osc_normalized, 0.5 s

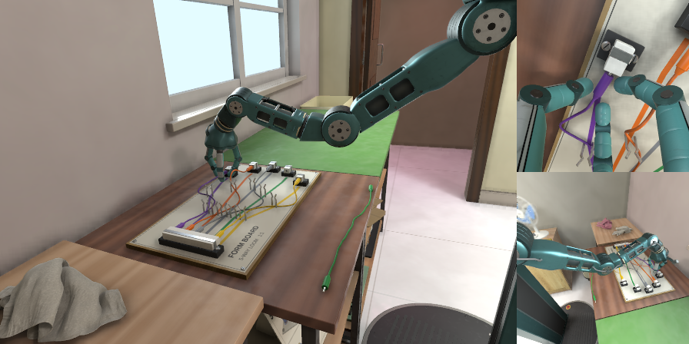R 669 198 38, 11 -2 -99, -99 -9 -11, 27, tips 0 -21 152, 20 11 153, -18 10 152. Base. Camera 11 852 400, 58 -73 -37, -80 -60 -7

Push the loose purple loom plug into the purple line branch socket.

[-0.002, -0.009, 0.000, -0.002, 0.002, -0.002, 0.78, 0.000, 0.021, 0.000, -0.031, -0.019, -0.005, 0.026, -0.011, -0.001, 0.000, 0.000, 0.001]
